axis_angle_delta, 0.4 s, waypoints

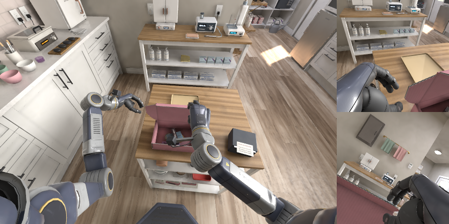R 495 -63 1054, 69 9 -72, 72 -6 69, 24, tips 15 28 125, 23 67 125, 6 67 126, -10 41 66, -21 39 59. L 578 190 967, -1 -64 -77, -100 2 0, 24, tips 15 -27 124, 23 -66 126, 7 -67 125, -10 -40 66, -22 -39 59. Base. Head 4 50. Camera 110 7 1511, 64 4 -77, 7 -100 0

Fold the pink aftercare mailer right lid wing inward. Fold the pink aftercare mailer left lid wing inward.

right position: 0.7 -9.9 -2.7; rotation: 0.55 0.79 0.26 28.9; gripper: 2.4; thumb: 0.0 0.0 0.0; ring: 0.0 -0.1 0.0; little: 0.0 0.0 0.0
left position: 0.0 -0.1 0.0; rotation: 0.98 -0.09 0.16 0.1; gripper: 2.4; thumb: 0.0 -0.1 0.0; index: 0.0 0.0 0.0; middle: 0.0 0.0 0.0; ring: -0.1 0.0 0.0; little: 0.0 0.0 0.0
base: 0.0 0.0 0.0
head: -0.1 0.0
